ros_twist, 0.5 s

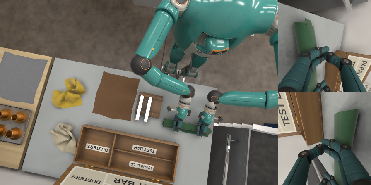R 592 -71 895, 85 1 -53, -53 1 -85, 0, tips 0 1 143, 12 0 144, -12 0 144. L 591 65 893, 85 -1 -53, 53 -1 85, 0, tips 0 0 143, 12 4 143, -12 4 144. Base. Camera 576 -295 1804, -16 -3 -99, -20 98 0

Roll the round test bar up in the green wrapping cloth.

right_twist: {linear: {x: 0.040, y: -0.001, z: 0.000}, angular: {x: 0.00, y: 0.00, z: 0.00}}
right_gripper: {position: 0.000}
right_thumb: {thumb_x: 0.000, thumb_y: 0.000, thumb_z: 0.000}
right_index: {index_x: 0.000, index_y: 0.000, index_z: 0.000}
right_middle: {middle_x: 0.000, middle_y: 0.000, middle_z: 0.000}
left_twist: {linear: {x: 0.040, y: -0.001, z: 0.001}, angular: {x: 0.00, y: 0.00, z: 0.00}}
left_gripper: {position: 0.000}
left_thumb: {thumb_x: 0.000, thumb_y: 0.000, thumb_z: 0.000}
left_index: {index_x: 0.000, index_y: 0.000, index_z: 0.000}
left_middle: {middle_x: 0.000, middle_y: 0.000, middle_z: 0.000}
cmd_vel: {linear: {x: 0.000, y: 0.000}, angular: {z: 0.000}}
